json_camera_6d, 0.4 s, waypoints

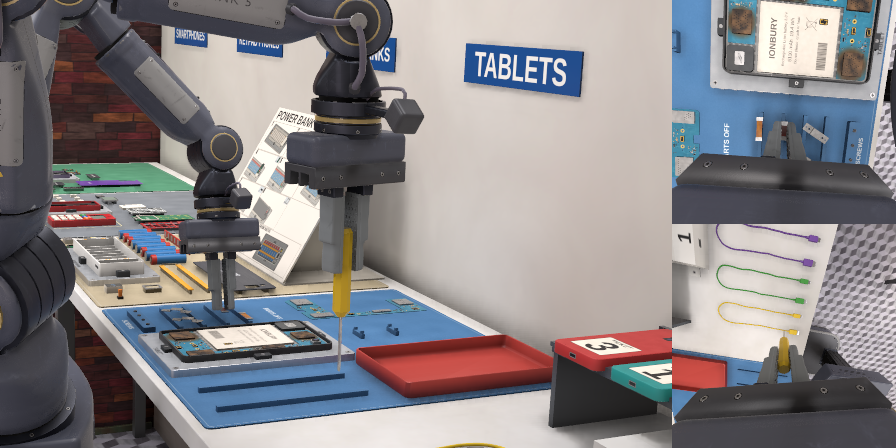R 6 33 1071, -4 98 18, -77 9 -63, 15. L -166 114 1642, 6 100 -6, -92 3 -40, 7. Base. Camera 1301, 4 -98 -18
{"right": {"position": [0.006, 0.033, 1.071], "rotation": [0.632, 0.162, -0.758, -0.774, 0.086, -0.628], "gripper": 0.015}, "left": {"position": [-0.166, 0.114, 1.642], "rotation": [0.397, -0.076, -0.915, -0.916, 0.033, -0.400], "gripper": 0.007}, "base": [0.000, 0.000, 0.000]}

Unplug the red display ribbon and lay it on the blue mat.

{"right": {"position": [0.007, 0.033, 1.071], "rotation": [0.632, 0.162, -0.757, -0.774, 0.086, -0.628], "gripper": 0.000}, "left": {"position": [-0.165, 0.127, 1.646], "rotation": [0.403, -0.074, -0.912, -0.913, 0.037, -0.406], "gripper": 0.000}, "base": [0.000, 0.000, 0.000]}
